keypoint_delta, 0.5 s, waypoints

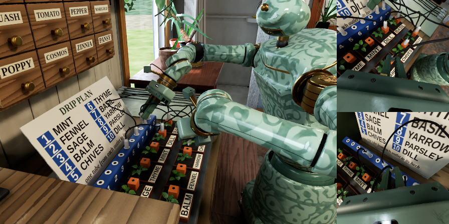R -87 371 739, -58 74 -34, -50 1 87, 12. L 60 371 590, -18 72 67, 97 0 26, 12. Base. Camera 463, 0 44 90, 100 1 0

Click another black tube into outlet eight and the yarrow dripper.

R494515496493499509504498489 L498515507488500498510500504 B500500500
